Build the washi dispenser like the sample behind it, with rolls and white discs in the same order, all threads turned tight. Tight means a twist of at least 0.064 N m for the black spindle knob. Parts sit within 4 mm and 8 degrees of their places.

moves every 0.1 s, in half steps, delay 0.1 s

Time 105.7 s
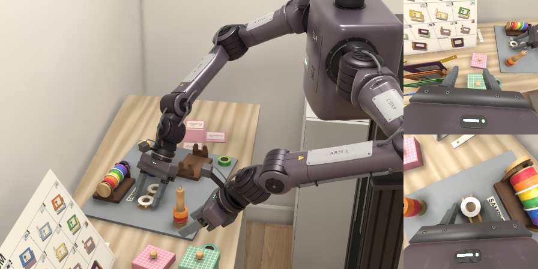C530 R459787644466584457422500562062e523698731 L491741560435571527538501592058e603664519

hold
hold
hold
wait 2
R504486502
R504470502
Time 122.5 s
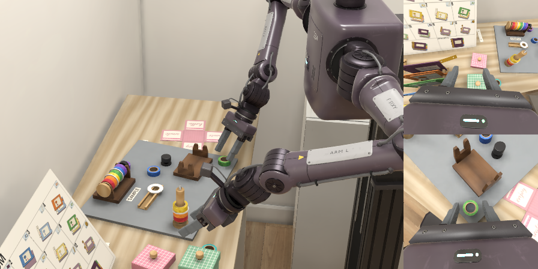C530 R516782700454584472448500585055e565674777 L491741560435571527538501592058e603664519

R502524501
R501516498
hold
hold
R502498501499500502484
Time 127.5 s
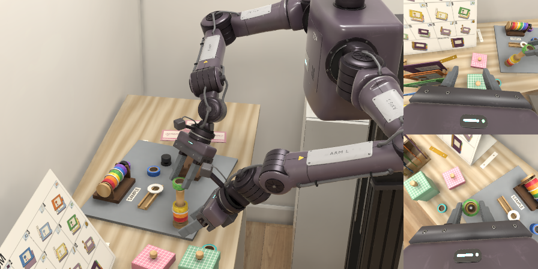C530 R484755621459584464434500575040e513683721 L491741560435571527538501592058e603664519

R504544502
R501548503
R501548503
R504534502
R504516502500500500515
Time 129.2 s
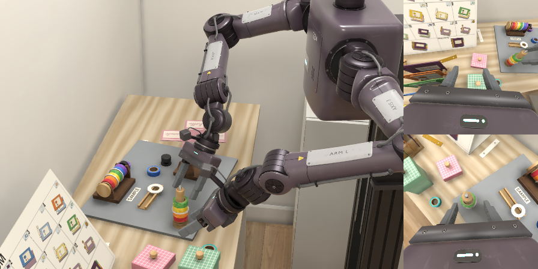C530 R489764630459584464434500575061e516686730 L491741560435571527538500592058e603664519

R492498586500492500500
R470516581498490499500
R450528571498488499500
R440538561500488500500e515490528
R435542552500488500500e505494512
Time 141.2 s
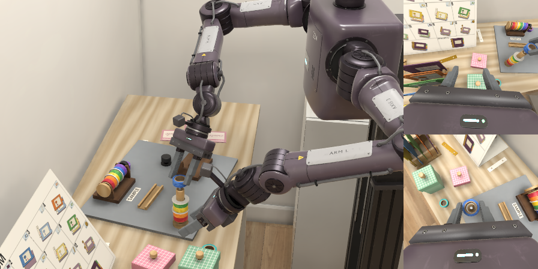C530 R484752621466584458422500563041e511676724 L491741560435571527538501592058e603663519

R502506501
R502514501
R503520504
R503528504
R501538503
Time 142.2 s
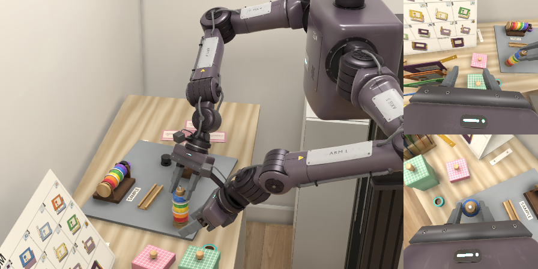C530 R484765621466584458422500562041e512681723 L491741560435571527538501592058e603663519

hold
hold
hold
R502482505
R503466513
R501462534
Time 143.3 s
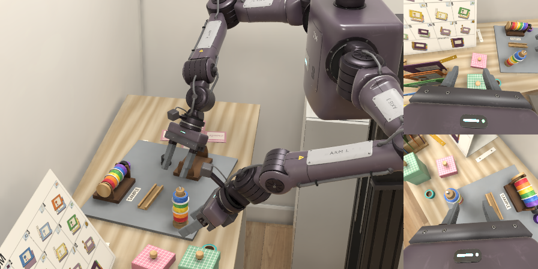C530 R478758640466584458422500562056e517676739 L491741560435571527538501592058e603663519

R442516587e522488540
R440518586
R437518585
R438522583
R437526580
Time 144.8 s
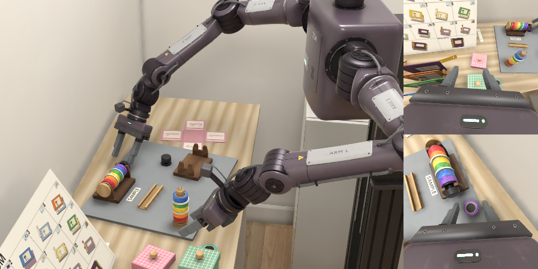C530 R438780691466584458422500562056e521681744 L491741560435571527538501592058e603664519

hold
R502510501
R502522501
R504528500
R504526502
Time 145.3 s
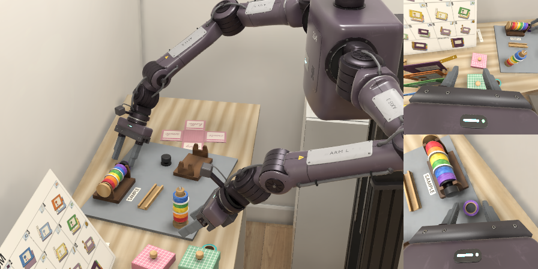C530 R438784691466584458422500562056e521682743 L491741560435571527538501592058e603664519

R502514501
hold
hold
R504498502500500500483
hold
hold
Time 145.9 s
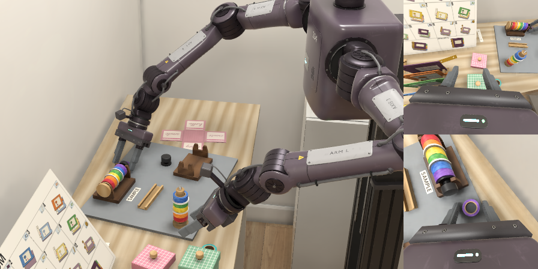C530 R438786691466584458422500562056e521684741 L491741560435571527538501592058e603664519

hold
hold
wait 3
R502486501
R502470501
R502450501
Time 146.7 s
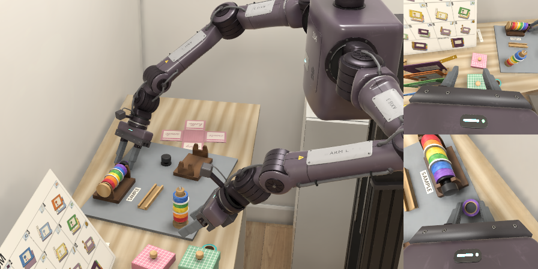C530 R438786691466584458422500562040e521684742 L491741560435571527538501592058e603664519

R504436500
R509426491
R517424480
R530428459e504464518
R542438439e502470510
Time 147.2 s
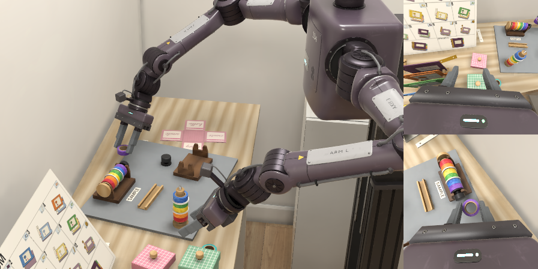C530 R439769688466584458422500562040e523675749 L491741560435571527538501592058e603664519

R552450423e497480501
R557460419e496488496
R558468417e490492488
R559474415
R560478414
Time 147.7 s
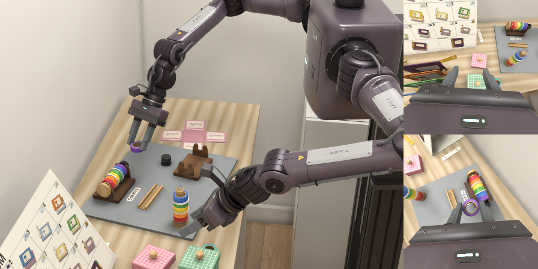C530 R453755668466584458422500562040e523669750 L491741560435571527538501592058e603663519

R560480414
R560482414
R561486414
R562488413
R561494414
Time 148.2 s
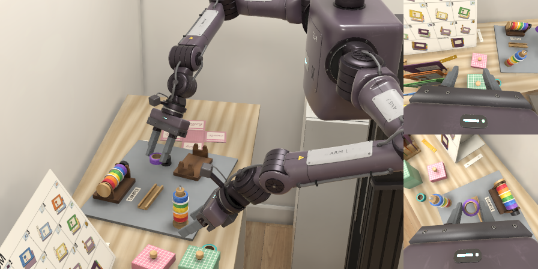C530 R469751644466584458422500562040e517670741 L491741560435571527538501592058e603664519

R558500417
R554506424
R539510446
R525510468
R512504490
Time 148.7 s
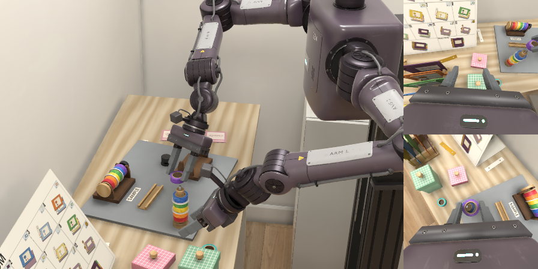C530 R483752622466584458422500562040e511674725 L491742560435571527538500592058e603664519

R504500500e497496496
Re497492496
hold
hold
R502504501
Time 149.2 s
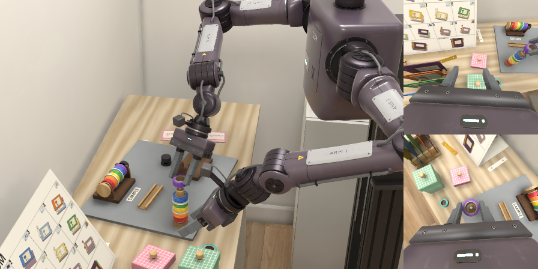C530 R484752621466584458422500562040e511673723 L491741560435571527538501592058e603664519

R501510503
R501516503
R501522503
R502526501
R504526502
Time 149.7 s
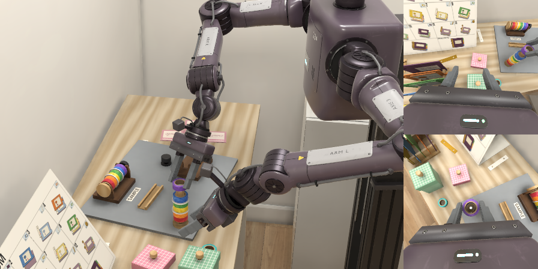C530 R484756621466584458422500562040e511675723 L491741560435571527538501592058e603664519

R504520502
R502510501499500502515
R501504503
hold
hold
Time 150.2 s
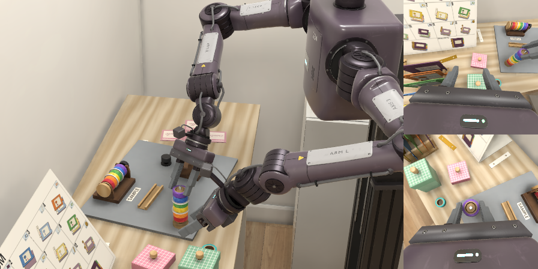C530 R484761621466584458422500562040e511678722 L491741560435571527538501592058e603664519

hold
hold
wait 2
R502480505 L503500520503504504500
R500464513 L502506539504508506500
R494462538504496500500 L502516566504510509500
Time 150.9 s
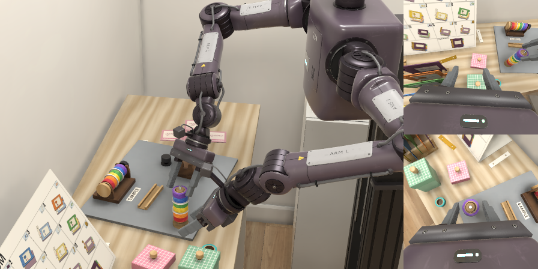C530 R484760621466584458422500562055e511677723 L491742561434570528539500592058e603664519

R490472569512490499493 L503526587505512512500
R487492592519480498500 L503534596505514512500
R484512606524474497500 L503538596505514512500
R482520610527470496500 L502544593506512510500
R484522611529468497500 L503548591504510509500
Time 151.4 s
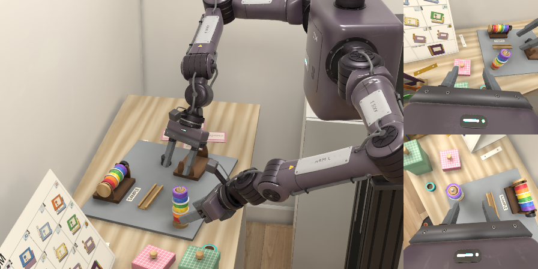C530 R481755640472589465414493551049e514669735 L491750584432562539550500587058e589665518

R486526612530466495500 L505550588504510509500e415546517
R486528612528466494500 L504554585506510510500e421554523
R485530609524464492500 L504560581507510508500e418558533
R485532609525464490500 L503564573505510507500e424560540
R484536606524464488500 L502566557504508506500e438560543
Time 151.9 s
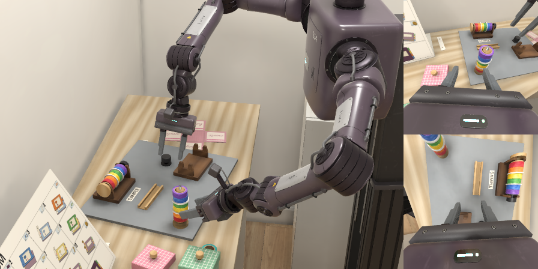C530 R476763670486597482402489518048e517664743 L491765607432554549558500581058e566677523

R486542603522466488500 L503564542504506506500
R490550591519470489500 L503546524
R491552576515476492500e486508475 L504526511
R495542549509486496500e488510478 L504512502
R499528524504494497500e496516489
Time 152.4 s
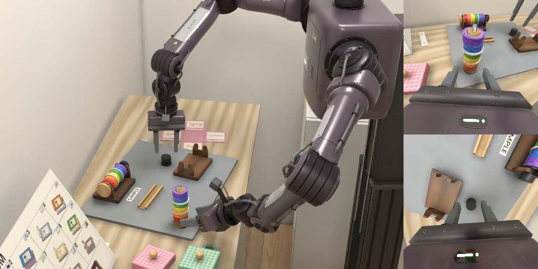C530 R472776696499600498401499487048e516664741 L491779617432550554562500579058e556689532

R500514509e496512491 L503500499
Re496506494
hold
hold
hold
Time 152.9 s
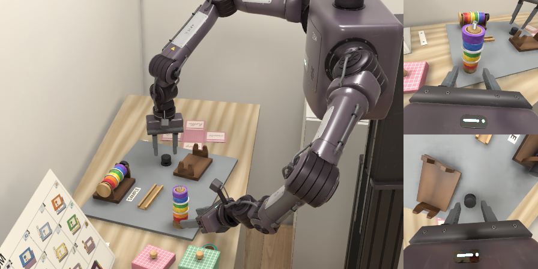C530 R471780699500600500401500485048e516665740 L491780617432550553562500579058e556689532

hold
R503498499
L501498498
R503498499
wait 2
R504512502 L495504506
R504524502 L485508512
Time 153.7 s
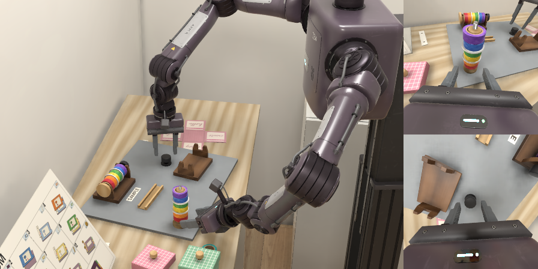C530 R471780699500600500401500485048e516665740 L491780617432550553562500579058e556689532

R504530502 L477512520
R504526502 L475514523
R504516502 L476518521
L480516517
L488512510
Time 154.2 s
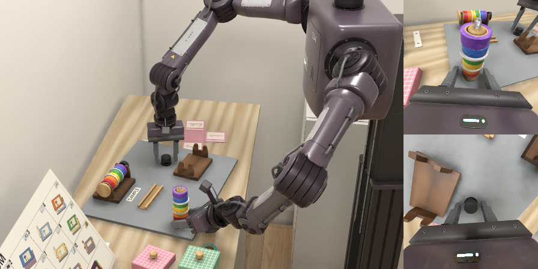C530 R472786699501600500401500485048e515669738 L484784622432550553562500579058e551693537

L497508505
L502504501
hold
hold
R502498501500500500476 L502500501500502500478
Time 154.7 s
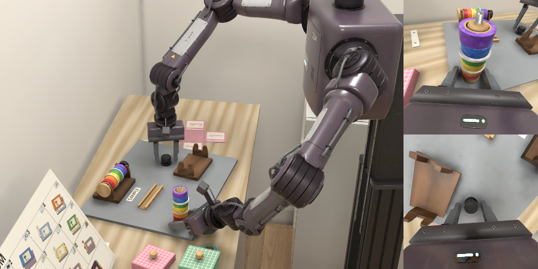C530 R472786699500600500401500485048e516669738 L483786623432550553562500579058e550695539

hold
hold
hold
hold
hold
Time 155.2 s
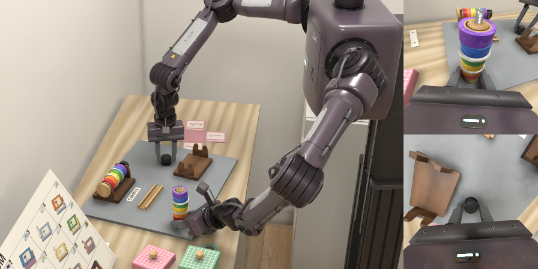C530 R472786700500600500401500485031e516669738 L483786623433550554563500578043e550695539

hold
hold
R502498501500500500492 L503498499500500500490
hold
hold
R503498499
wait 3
R502486496
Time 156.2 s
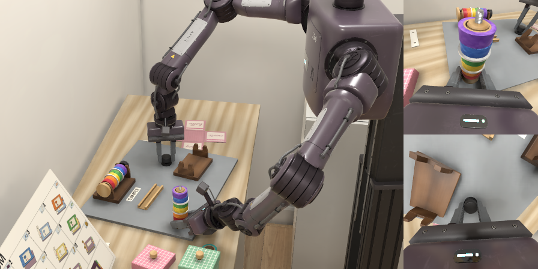C530 R472786699501600500401501485030e515669738 L483786623433550554563500578042e550695539

R503470486499498502500
R506450465502494501500
R508438444500488500500
R510436422500478500500
R512444414500470500500
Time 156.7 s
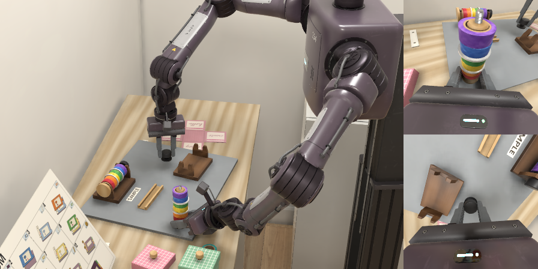C530 R472776692500600500402500480030e515664737 L483786623433550554563500578042e550695539

R511448407500466500500
R512452405500464500500
R512454405500462500500
R512456405500460500500
R512458405500460500500
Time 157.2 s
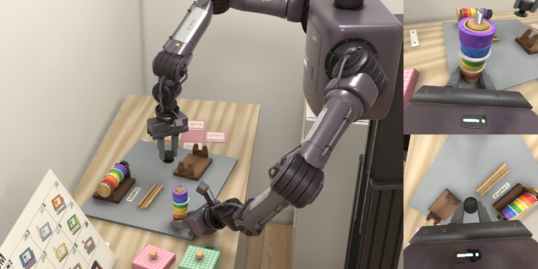C530 R475763667500600500414500450030e510657722 L483786623433550554563500578042e550695539

R512460405500460500500
R513462403500458500500
R513464403500458500500
R512472405500460500500
R511480412500464500500
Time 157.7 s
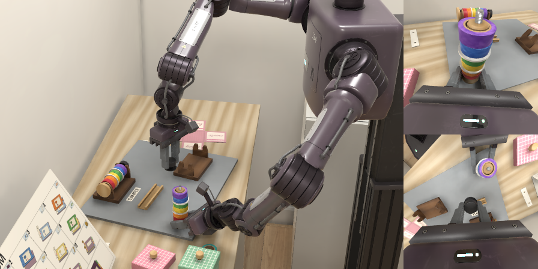C530 R478752640500600500440500420030e508651700 L483786623433550554563500578042e550695539

R508490435499474502500
R506498462497486501500
R505500487
R503500499
R501498503500500500500
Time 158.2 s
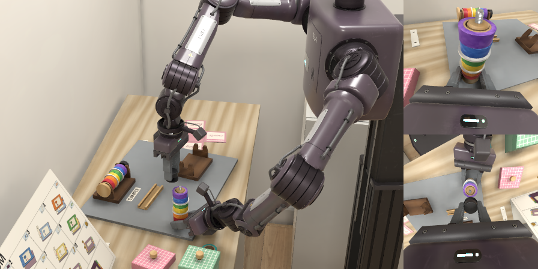C530 R479750624500600500457500410030e511651686 L483786623433550554562500578042e550695539

R504498502
hold
R513502497
R521506495
R529508492
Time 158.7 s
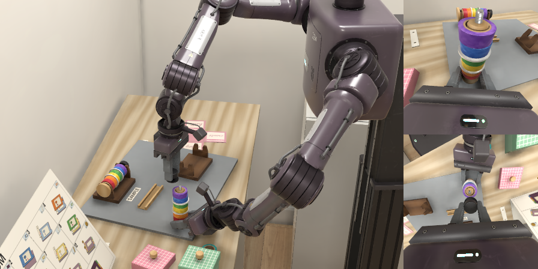C530 R480750624500600500457500410030e511651686 L483786623433550554563500578042e550695539

R529508492
R518508496
R509508500
R504510502
R503512504
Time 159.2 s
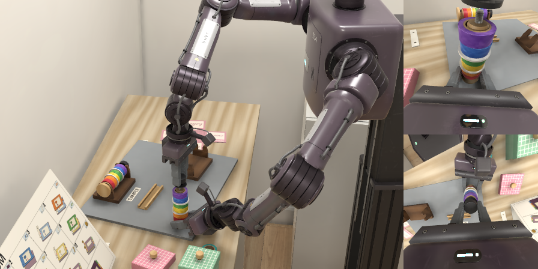C530 R485753622500600500457500410030e511652685 L483786623433550554563500578042e550695539

R503512504
R503510504
R502504501
R502502501500508500500
R502502501500546500500
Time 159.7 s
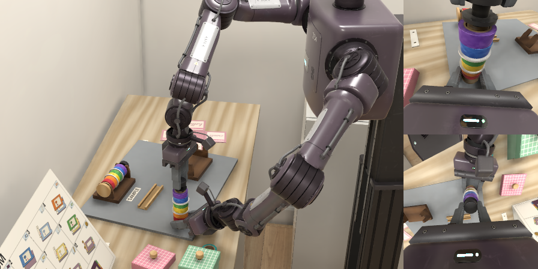C530 R485755622500600500457500410030e511654684 L483786623433550554563500578042e550695539

R504502502499586502500
R503502504499606502500
R501502503498610499500
R501502503498610499500e500518500 Le499500502
R503502504500612500500e502502496
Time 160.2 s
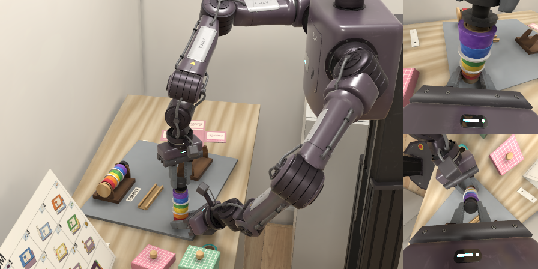C530 R485756622500600500407500462030e510660686 L483786623433550554562499578042e550695539

R504502502499612502500e501502498
R504502502500610500500e502504496
R501502503500610500500e501504494
R503502504500610500500e499508497
R503502504500610500500e500502496
